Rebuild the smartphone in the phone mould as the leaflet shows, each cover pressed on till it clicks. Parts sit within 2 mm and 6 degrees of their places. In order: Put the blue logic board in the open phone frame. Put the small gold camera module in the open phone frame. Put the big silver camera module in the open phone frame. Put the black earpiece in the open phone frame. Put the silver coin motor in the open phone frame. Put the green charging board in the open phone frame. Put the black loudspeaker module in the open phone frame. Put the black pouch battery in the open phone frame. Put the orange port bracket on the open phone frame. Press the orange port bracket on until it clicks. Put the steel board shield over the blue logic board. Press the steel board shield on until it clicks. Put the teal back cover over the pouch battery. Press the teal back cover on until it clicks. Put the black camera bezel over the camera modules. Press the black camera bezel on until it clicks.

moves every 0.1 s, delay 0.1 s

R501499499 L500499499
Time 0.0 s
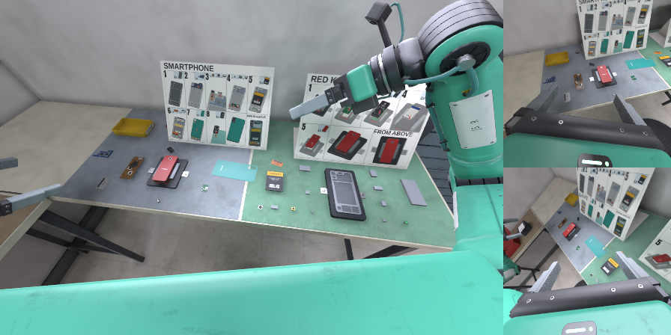C552 R528558336432566531562530572110e631585307 L385577309524557579588521458110e363621210

L500493499
L501482499
L501475499
L500473499
L500481499
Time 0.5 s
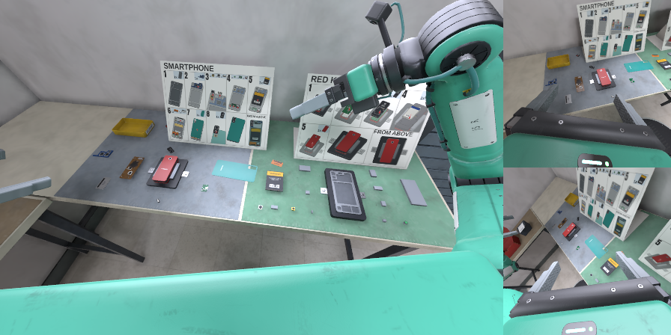C552 R528558336432567531562530572110e631585307 L385569309524557579588521458110e359616213

L500491499
hold
hold
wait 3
L502499498
hold
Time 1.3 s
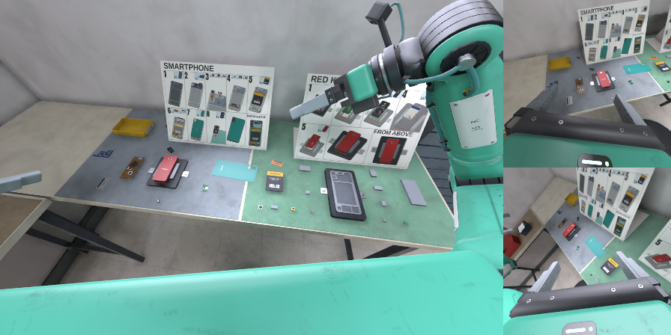C552 R528558336432567531562530572110e631585307 L385566309524557579588521458110e355612216

hold
hold
B498501496
B493505487
B487510474
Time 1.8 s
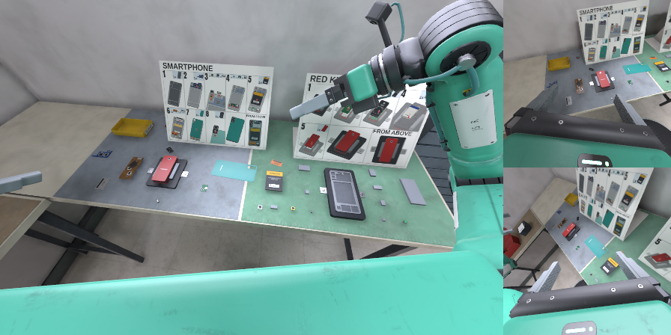C552 R528558336432567531562530572110e630585307 L385566308524557579588521458110e355612215

B481515461
B475520450
R499499498 L499499498 B470524440
B467527433
B465529428
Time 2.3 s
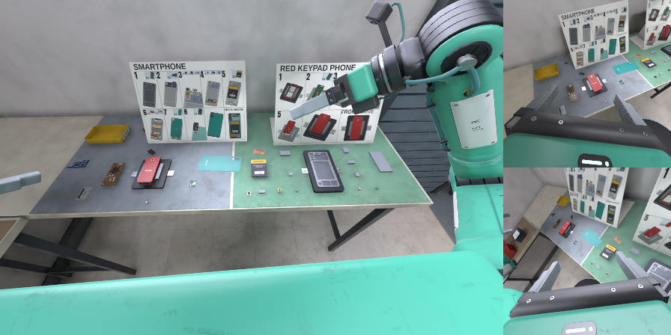C552 R528558336432566531562530572110e629585312 L385565308524557579588521458110e356612214

B464530425
B464530425
B465529427
B468527432
B471524440
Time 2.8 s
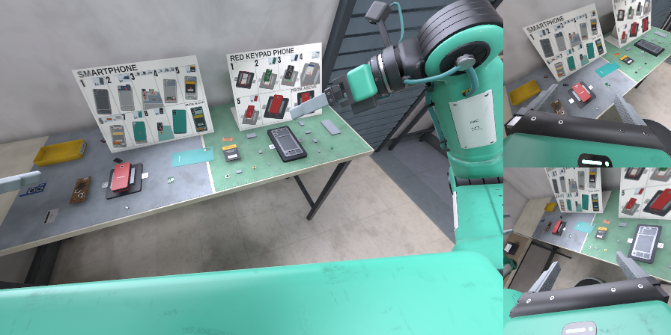C551 R528557336432566531562530572110e631585307 L385565309524557579588521458110e355612216

B475520449
B480515460
B487510473
B493505486
hold
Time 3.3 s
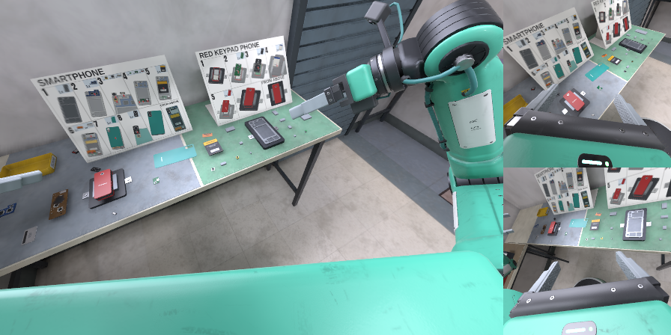C551 R528558336432567531562530572110e631585307 L385566309524557579588521458110e355612216

hold
hold
hold
hold
hold
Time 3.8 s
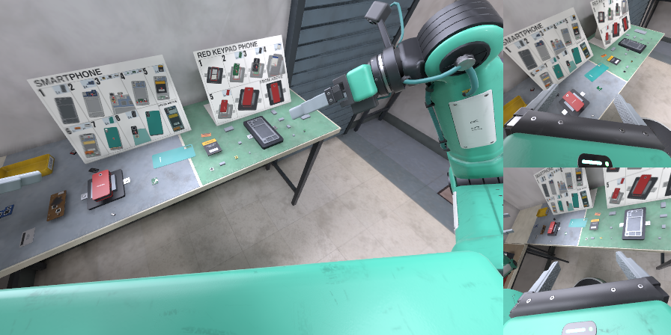C552 R528558336432567531562530572110e631585307 L385566308524557579588521458110e355612216

hold
L500499499
L494500503500498498500
L479503511499492494500e499497493
L459510520499485490500e500494485
L438519525498479488500e500493480
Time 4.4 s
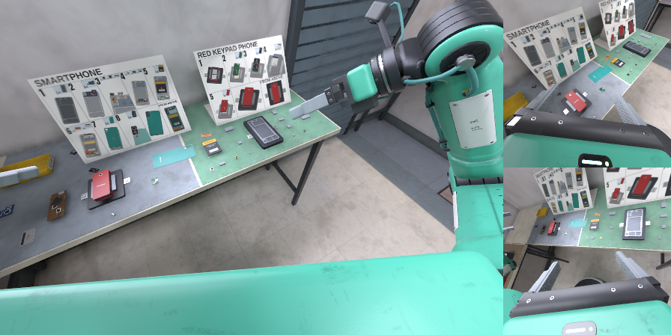C552 R528558336432566531562530572110e631585307 L378567312521556580592515465110e355612215

L418531526497473487500e500491477
L404545521497468489500e501488475
L396556509496467492500e501487474
L397562495495468496500e501485475
L407560483494471500500e500485478
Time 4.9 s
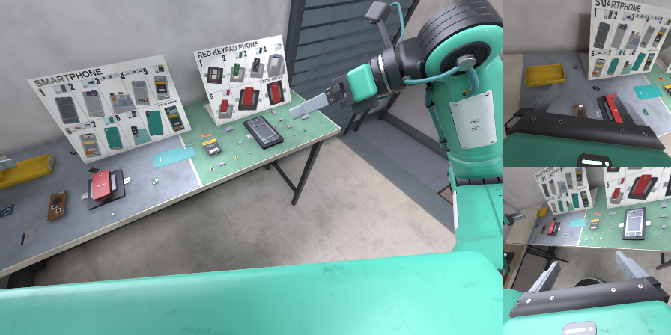C552 R528558336432567531562530572110e631585307 L330590323490560580599495516110e355606202

L424552476495476503500e500487482
L445538477496483503500e500490487
L469521484497490503500e500494493
L488507493e500497498
hold
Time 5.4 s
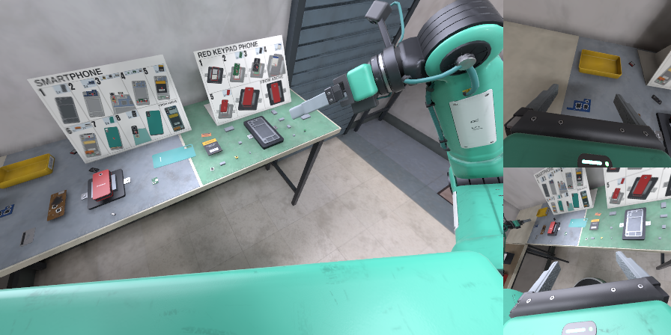C552 R528557336432567531562530572110e631585307 L300611314464564568588500547110e356600194

L501498499
hold
hold
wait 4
L502507500500500500460
L502517500500500500460
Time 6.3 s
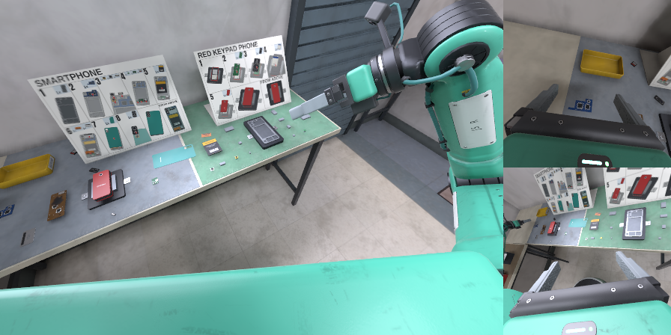C552 R528558336432567531562530572110e631585307 L299611314464564568588500547110e356600194

L501523499500500500466
L501525499
L502522499
L502515499
L501507499
